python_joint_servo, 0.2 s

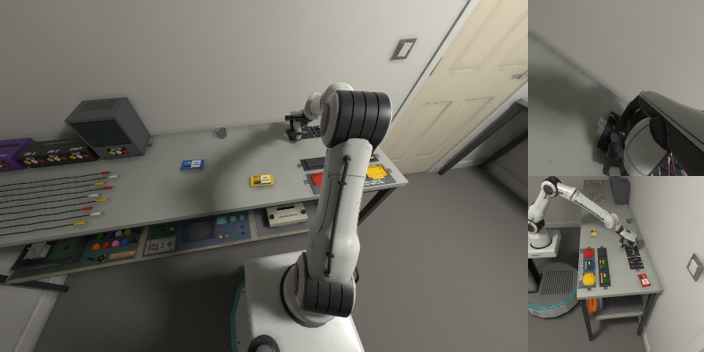R joints 17 31 90 20 27 -45, 767 -149 11, 3 0 -100, 100 -1 3, 12, tips 24 43 154, 24 91 157, 9 62 105, -14 57 94, -30 56 85. Torso joints 376. Base. Camera 17 143 636, 62 -10 -78, -16 -99 0
arm.servo_j([0.293, 0.547, 1.571, 0.356, 0.467, -0.782])
arm.gripper.move(0.012)
arm.move_thumb(0.024, 0.043, 0.154)
arm.move_index(0.024, 0.091, 0.157)
arm.move_middle(0.009, 0.062, 0.105)
arm.move_ring(-0.014, 0.057, 0.094)
arm.move_little(-0.030, 0.056, 0.085)
torso.move(0.376)
base.move(0.000, 0.000, 0.000)

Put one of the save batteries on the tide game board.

arm.gripper.move(0.013)
arm.move_index(0.025, 0.090, 0.157)
